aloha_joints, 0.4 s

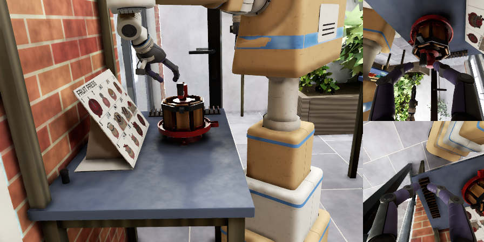R joints 126 35 -117 129 -68 19 73, 310 -242 276, 0 0 -100, -30 96 0, 14, tips 0 -16 146, 0 15 147. L joints 108 83 -109 129 -53 23 -23, 290 266 264, 8 -65 -76, 97 22 -9, 37, tips 0 27 146, 0 -27 146. Torso joints 590. Base. Camera -371 968 441, 62 -71 -32, -77 -64 -5
[1.880, 1.457, -1.910, 2.254, -0.922, 0.410, -0.395, 0.29, 0.000, 0.027, 0.146, 0.000, -0.027, 0.146, 2.194, 0.615, -2.034, 2.246, -1.194, 0.330, 1.278, 0.11, 0.000, -0.016, 0.146, 0.000, 0.015, 0.147, 0.590, 0.000, 0.000, 0.000]

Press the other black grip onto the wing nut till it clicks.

[1.902, 1.555, -1.839, 2.041, -1.242, 0.416, -0.395, 0.31, 0.000, 0.028, 0.146, 0.000, -0.027, 0.146, 2.193, 0.613, -2.035, 2.243, -1.194, 0.330, 1.276, 0.11, 0.000, -0.016, 0.146, 0.000, 0.015, 0.147, 0.590, 0.000, 0.000, 0.000]
